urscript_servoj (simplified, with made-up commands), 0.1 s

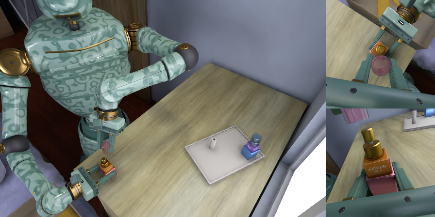R joints 48 23 -38 71 -97 102 -121, 496 -54 799, -31 93 -21, 95 31 0, 46. L joints 113 19 -99 113 -126 77 31, 477 -35 913, 29 -30 -91, -73 -68 -1, 33. Torso joints 221. Base. Camera 951 -36 1542, -63 30 -71, 43 90 0
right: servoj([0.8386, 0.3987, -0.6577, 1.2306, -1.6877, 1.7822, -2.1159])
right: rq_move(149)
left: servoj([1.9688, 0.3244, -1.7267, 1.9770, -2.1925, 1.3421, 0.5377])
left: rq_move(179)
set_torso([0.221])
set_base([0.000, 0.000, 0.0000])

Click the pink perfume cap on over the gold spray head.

right: servoj([0.8387, 0.3980, -0.6588, 1.2255, -1.6881, 1.7833, -2.1181])
right: rq_move(168)
left: servoj([1.9592, 0.2901, -1.7268, 1.9191, -2.1840, 1.3345, 0.5166])
left: rq_move(203)
set_base([0.000, 0.000, -0.0001])
